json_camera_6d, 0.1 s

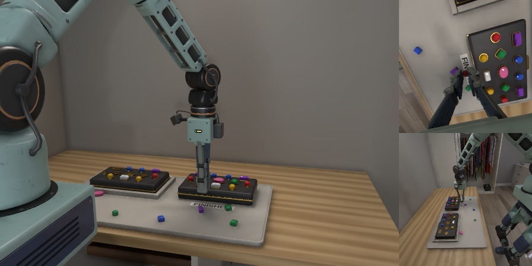R 11 133 955, 1 97 22, 25 -22 94, 14. Base. Camera 417, 0 -97 -23
{"arm": {"position": [0.011, 0.133, 0.955], "rotation": [-0.967, -0.050, 0.248, 0.253, -0.218, 0.942], "gripper": 0.014}, "base": [0.000, 0.000, 0.000]}

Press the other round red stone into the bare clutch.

{"arm": {"position": [-0.037, 0.122, 0.980], "rotation": [-0.967, -0.054, 0.248, 0.254, -0.218, 0.942], "gripper": 0.000}, "base": [0.000, 0.000, 0.000]}
